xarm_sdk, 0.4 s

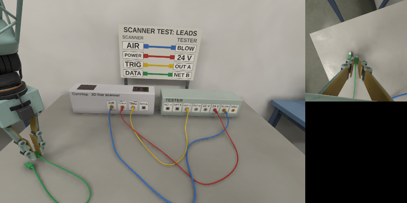R 804 -476 53, 0 -1 -100, -44 -90 0, 15. Camera 411 -67 507, -5 -87 -49, -100 3 5
arm.set_servo_cartesian([804.2, -475.8, 52.9, 179.7, -0.3, -26.4])
arm.set_gripper_position(71)

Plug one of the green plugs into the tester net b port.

arm.set_servo_cartesian([726.4, -506.3, 101.9, 180.2, 0.0, -34.0])
arm.set_gripper_position(25)
